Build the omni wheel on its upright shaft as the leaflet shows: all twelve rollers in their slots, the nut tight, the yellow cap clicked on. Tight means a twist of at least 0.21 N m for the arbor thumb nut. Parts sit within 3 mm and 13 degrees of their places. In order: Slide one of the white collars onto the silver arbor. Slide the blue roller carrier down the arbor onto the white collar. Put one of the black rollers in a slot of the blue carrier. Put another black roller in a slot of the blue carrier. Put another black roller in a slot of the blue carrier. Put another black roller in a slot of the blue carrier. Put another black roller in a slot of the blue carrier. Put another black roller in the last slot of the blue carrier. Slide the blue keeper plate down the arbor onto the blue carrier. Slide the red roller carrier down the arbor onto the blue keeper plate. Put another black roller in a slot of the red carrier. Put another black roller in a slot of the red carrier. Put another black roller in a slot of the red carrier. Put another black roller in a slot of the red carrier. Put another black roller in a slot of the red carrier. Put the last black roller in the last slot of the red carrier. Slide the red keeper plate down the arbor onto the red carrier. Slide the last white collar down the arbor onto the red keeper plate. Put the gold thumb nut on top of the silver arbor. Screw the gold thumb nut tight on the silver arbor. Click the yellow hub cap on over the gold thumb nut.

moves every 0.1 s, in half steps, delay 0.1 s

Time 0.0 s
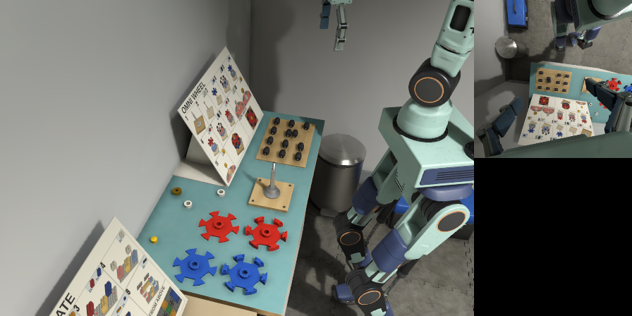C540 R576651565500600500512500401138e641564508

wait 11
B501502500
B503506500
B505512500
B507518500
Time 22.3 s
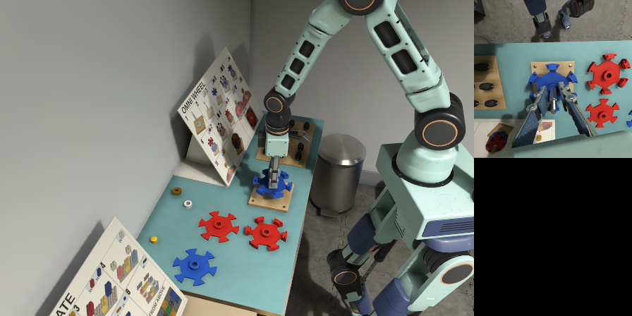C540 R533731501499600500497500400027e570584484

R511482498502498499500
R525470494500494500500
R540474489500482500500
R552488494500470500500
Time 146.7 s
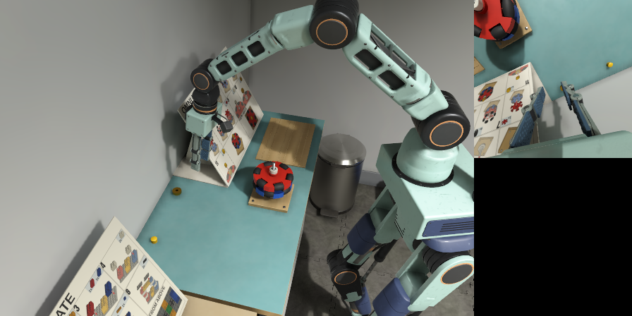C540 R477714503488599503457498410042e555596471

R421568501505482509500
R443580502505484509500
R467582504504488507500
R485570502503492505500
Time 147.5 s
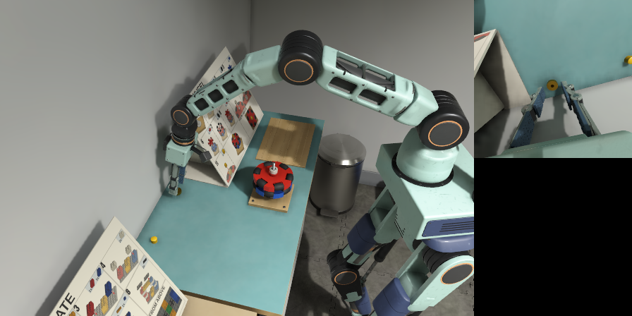C540 R461738504482598506470500404042e541619475

hold
hold
R500512500
R503524501
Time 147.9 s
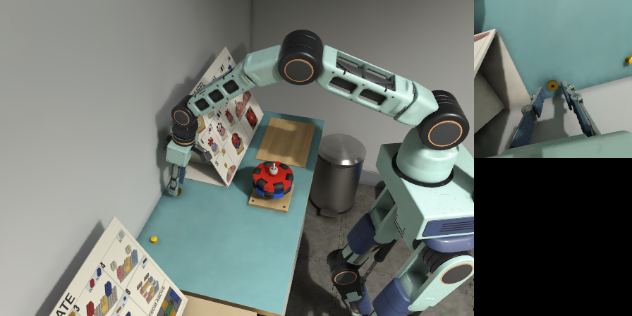C540 R461739504482598506470500404042e541619475

R503526501
R501518502
hold
R500502500
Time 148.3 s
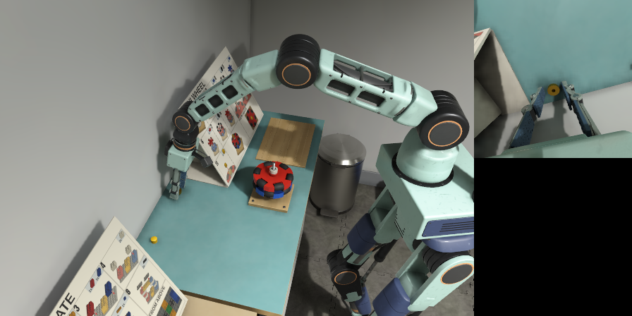C540 R461743504482598506470500404042e540622475

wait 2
R500500500500500500460
R500500500500500500460
R500500500500500500460
hold
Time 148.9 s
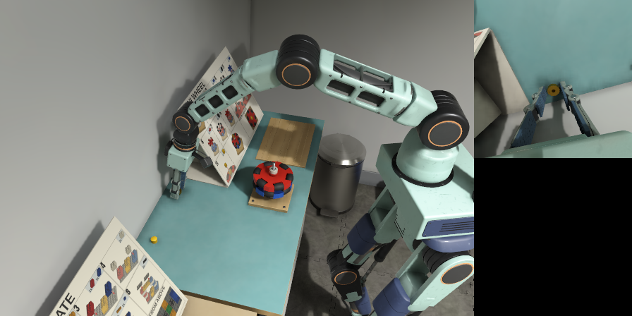C540 R461743504482598506470500404030e540622475

hold
hold
R500490500500498500500
R500472500
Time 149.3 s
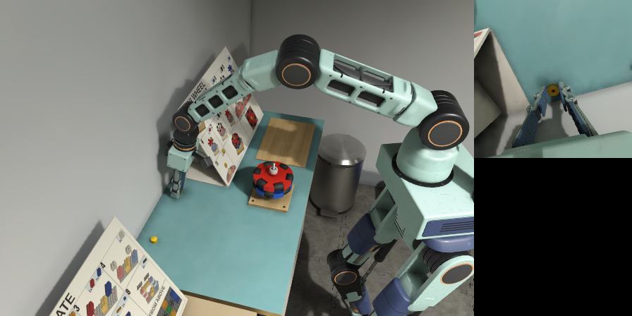C540 R461743504482598506471500404027e540622475

R505448501500492500500
R516428500500480500500
R535428500500472500500e536432509
R553438498499468498500
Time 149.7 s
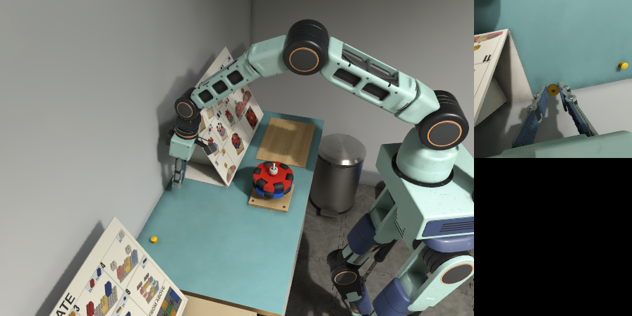C540 R464731504480598504481500402027e543614476

R564452498499466498500
R572464498499466498500
R576472498499466498500
R579476499499466498500
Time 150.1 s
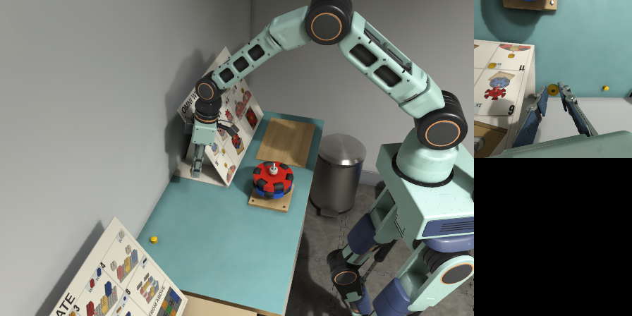C540 R478721503480598499507500400027e554598480

R579478499499466498500
R579480499499466498500
R579480499501466497500
R577478500499466498500
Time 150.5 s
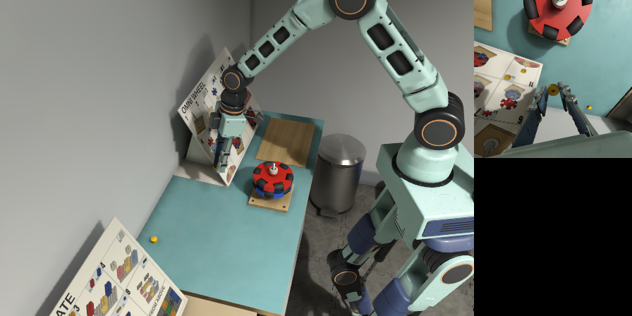C540 R496716503481598494532500405027e566587486

R579478499499464498500
R580478500499466498500
R579478499499466498500
R579478499499466498500
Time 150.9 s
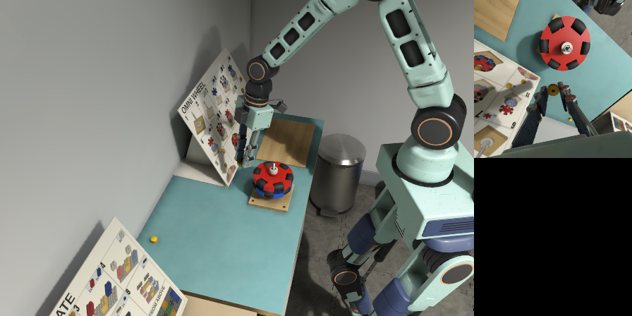C540 R513712503483598489556501417027e579579490

R577480500499468498500
R574482499499474498500
R560490498499484498500
R541498498501492497500
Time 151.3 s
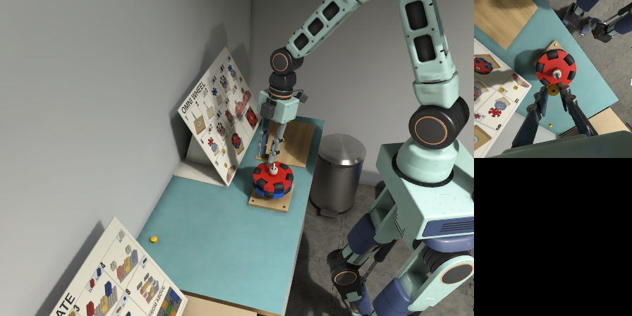C540 R530707502486598486572500431027e591573490

R521502499
R507502500
R503502501500500500500
hold
